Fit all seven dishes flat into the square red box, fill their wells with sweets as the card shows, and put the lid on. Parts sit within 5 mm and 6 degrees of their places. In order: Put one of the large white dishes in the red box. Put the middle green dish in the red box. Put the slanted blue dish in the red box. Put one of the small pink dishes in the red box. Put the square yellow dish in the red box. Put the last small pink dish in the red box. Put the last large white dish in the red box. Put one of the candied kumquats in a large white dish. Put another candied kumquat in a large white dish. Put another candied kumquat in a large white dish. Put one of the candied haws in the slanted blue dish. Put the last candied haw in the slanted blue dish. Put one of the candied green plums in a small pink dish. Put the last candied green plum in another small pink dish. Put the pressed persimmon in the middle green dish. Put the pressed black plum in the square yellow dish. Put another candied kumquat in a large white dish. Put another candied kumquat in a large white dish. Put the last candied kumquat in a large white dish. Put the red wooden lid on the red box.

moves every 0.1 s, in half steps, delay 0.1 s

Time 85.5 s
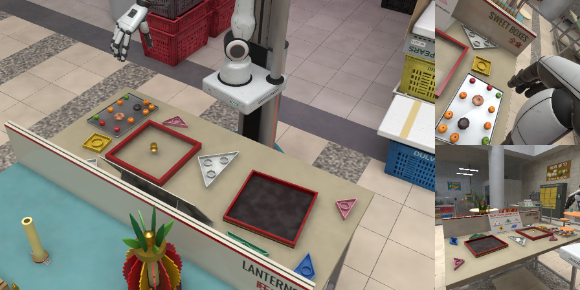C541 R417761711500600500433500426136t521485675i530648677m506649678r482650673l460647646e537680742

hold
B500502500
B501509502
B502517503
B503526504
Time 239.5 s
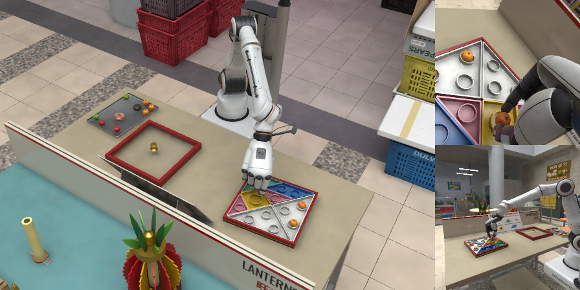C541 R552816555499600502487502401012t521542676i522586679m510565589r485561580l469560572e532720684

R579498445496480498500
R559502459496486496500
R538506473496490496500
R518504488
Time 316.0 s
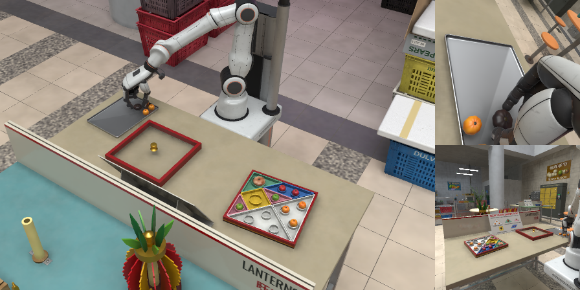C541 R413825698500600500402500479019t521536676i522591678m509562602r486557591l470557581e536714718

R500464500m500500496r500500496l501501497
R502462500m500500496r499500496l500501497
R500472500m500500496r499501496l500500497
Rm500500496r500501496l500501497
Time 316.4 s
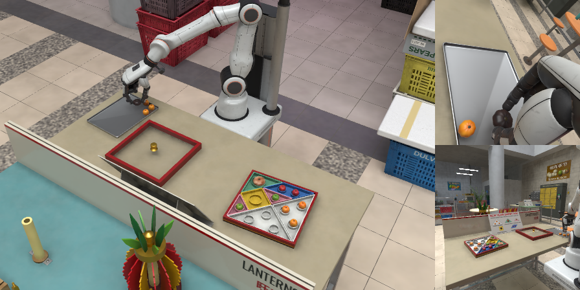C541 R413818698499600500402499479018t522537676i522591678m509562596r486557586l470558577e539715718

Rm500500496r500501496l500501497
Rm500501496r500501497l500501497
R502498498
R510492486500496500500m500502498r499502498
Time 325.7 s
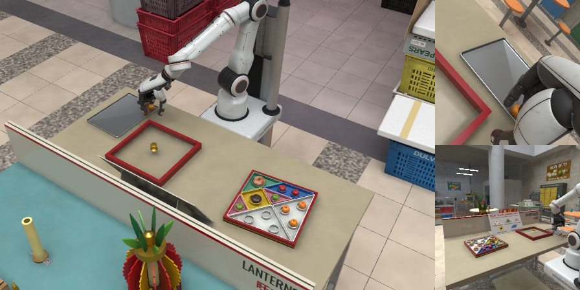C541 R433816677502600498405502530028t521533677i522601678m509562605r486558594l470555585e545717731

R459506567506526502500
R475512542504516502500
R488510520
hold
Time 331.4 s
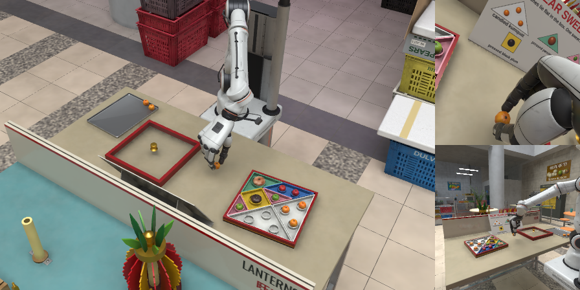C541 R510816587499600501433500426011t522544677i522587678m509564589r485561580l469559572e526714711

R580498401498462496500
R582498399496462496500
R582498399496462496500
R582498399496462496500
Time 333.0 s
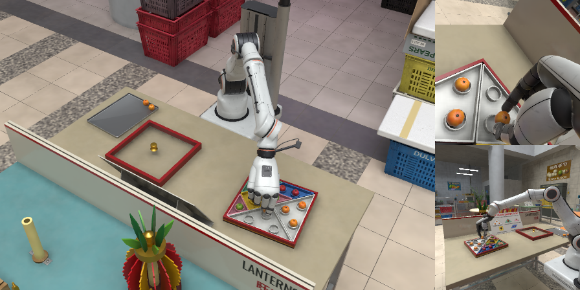C541 R554817536500600500493500400011t522544677i522588678m509564589r485561580l469559572e534728668

R500518502t500505499i500495499m500499503r500499502l501499502
R500522502t500504499m500499505r500499503l501499503
R500520504i500495499m500499505r500499504l501499504
R498512502i500496499m500499505r500499504l501499503
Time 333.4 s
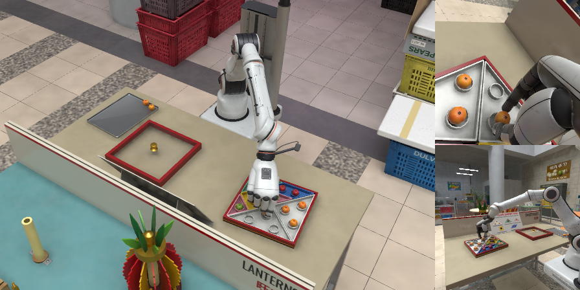C541 R554821536500600500493500400011t522544677i522588679m509563592r486560582l469558574e534729668

R498506502t500503499m500500504r500499503l501499503
R500502502m499500503r500499503
Rm499500503l500499502
R498500502r500499502
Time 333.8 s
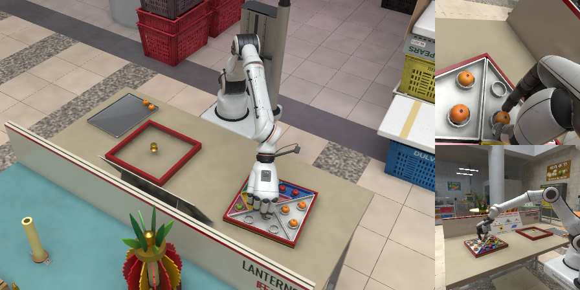C541 R554823536500600500493500400011t522543677i522588679m509562597r486559587l470557578e534729667

Ri500497499m500500502l501500501
Rl501500501
Rr500500501
Rm500500501
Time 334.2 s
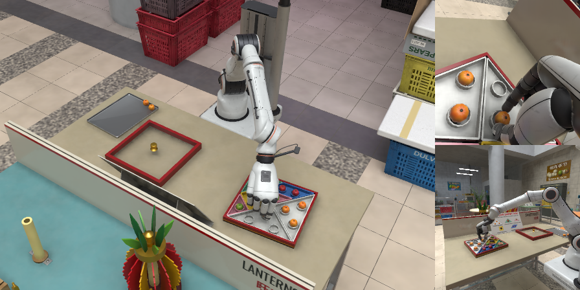C541 R554824536500600500493500400011t522543677i522588678m509562599r486558589l470556580e534729667

R500496504
R500494504
Rl500500501
hold
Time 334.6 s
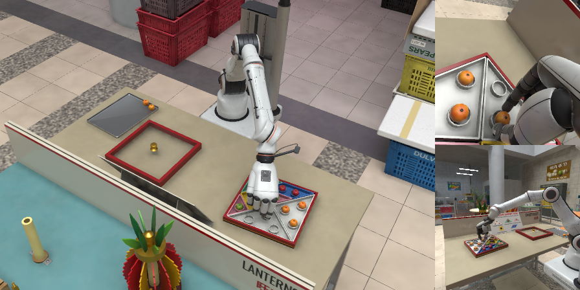C541 R554823536500600500493500400011t522543677i522588678m509562600r486558589l470556580e534729667

hold
R498498502500502500500t500501500i500498500
R498498502500504500500t500499500i500499500
Ri500501500l500500499
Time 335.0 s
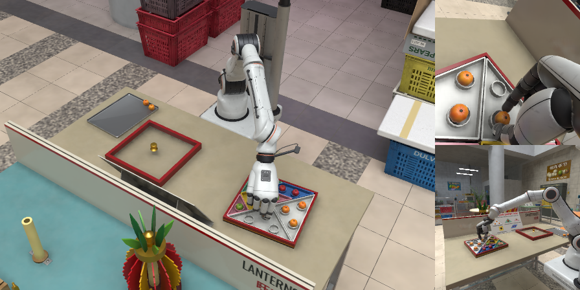C541 R553823536500600500492500400011t522543677i522589679m509562600r486558589l469556581e534729667

R500494504t500499500i500502500
R500482504t500498500i499503500
R498468504t500497500i499503500
R486464510t500492500i500509500m500500502r500500502l501500502
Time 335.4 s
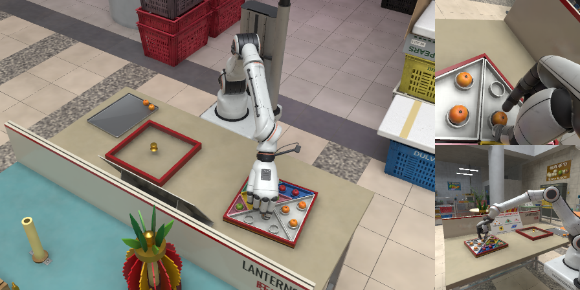C541 R554821536500600500492500400015t522541677i521591679m509562601r486558589l469556580e534729668

R470470520t500493500i500509500m500500503r500500503
R447482539500502500500m500500503r500500503l501500502
R425492555500508500500m500500503r500499502l500500502
R409498565500512500500
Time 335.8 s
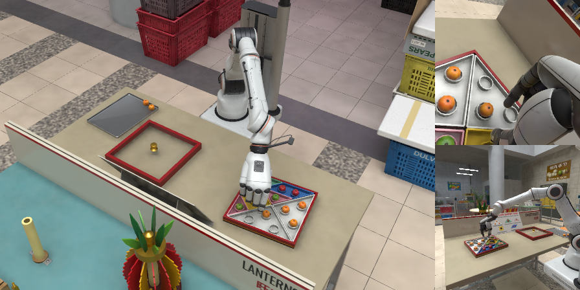C541 R545816542500600499490499400026t522533677i522600679m509562604r486558592l470556583e532725673

R403498574502514500500r500500501
R403498578502514500500l501500501
R401498582502512500500
R403498584502514502500
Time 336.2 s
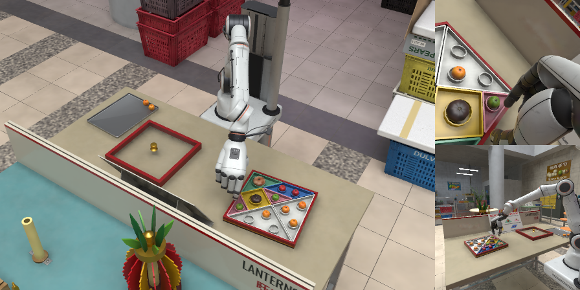C541 R524816557501600499480499402027t522533677i521600679m509562605r486557594l470556584e526719687

R403498584502514502500
R407498585502514502500
R409498589504514502500
R411498589504514502500
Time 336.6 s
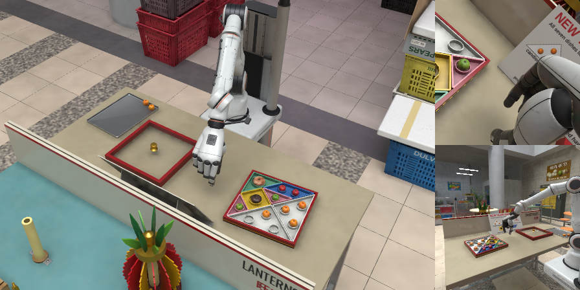C541 R503816575501600498470499405027t522533677i521600679m509562605r486557594l470556585e524715702

R409500593502514502500
R413500593502514502500
R417498595504514502500
R418498599504514502500
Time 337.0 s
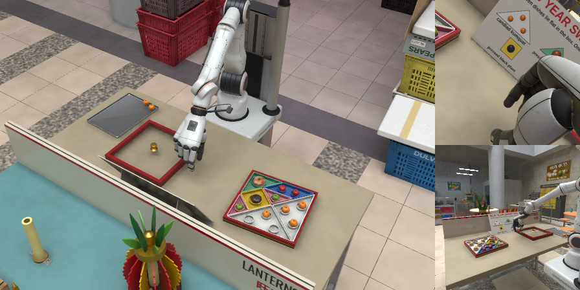C541 R484816595500600498460499408027t522533677i521600679m509562605r486557594l470556585e526714716

R422498599502514500500
R422500603504514500500
R426500601504514502500
R428500603504514502500
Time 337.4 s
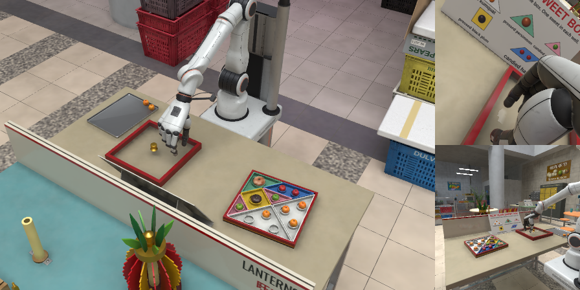C541 R467816616501600498451499413027t522533677i521600679m509562605r486557594l470556585e532714726

R430498607504514502500
R432500609504514502500
R436500609504514502500
R438500611504514502500
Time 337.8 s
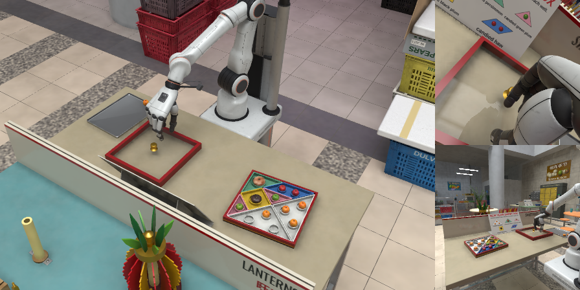C541 R452816639501600498442499419027t522533677i521600679m509562605r486557594l470556585e541716730

R438500613504514500500
R442502613504514500500
R444500617504514500500
R448498613506514500500
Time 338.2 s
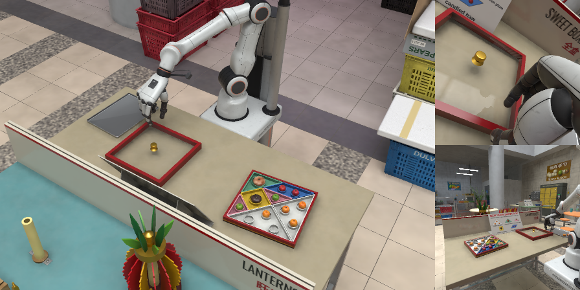C541 R439816663500600497434498425027t522533677i521600679m509562605r486557594l470556585e548717725

R448500617506514500500
R452502619504514500500
R454500619504514500500
R460498609504512500500
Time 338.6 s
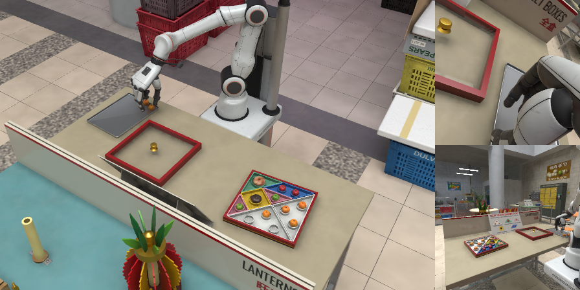C541 R428816688500600498426499432027t522533677i521600679m509562605r486557594l470556585e546716718

R466502599504510500500
R475508570504508500500
R485512544504506500500
R492508522
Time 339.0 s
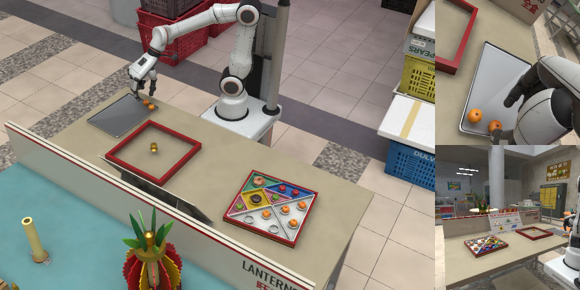C541 R422817707500600498422499438027t522533677i521600679m509562605r486557594l470556585e539714715

hold
hold
hold
hold
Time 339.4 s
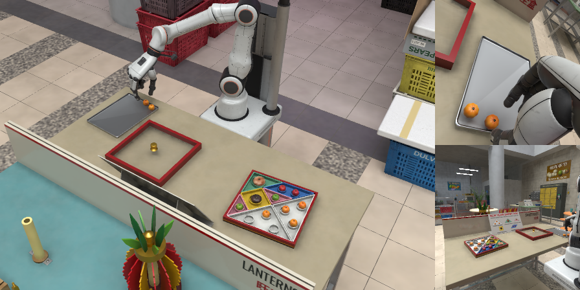C541 R421818709500600499421500438027t522533677i521600679m509562605r486557594l470556585e537714715

hold
R500502498
hold
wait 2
R508512494t500506500i500492500
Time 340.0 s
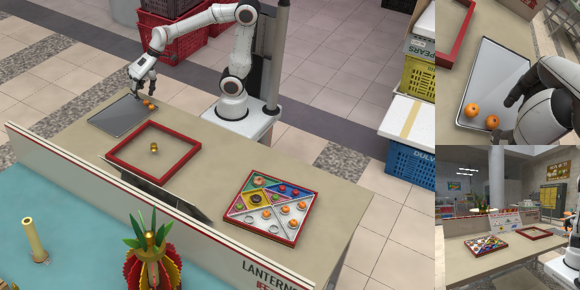C541 R421818708500600500421500438027t522533677i521600679m509562605r486557594l470556585e537714715

R512526490502500500500
R510530492t499506500i500492499
R504526498t499505500i500492499
R500520500t500505500
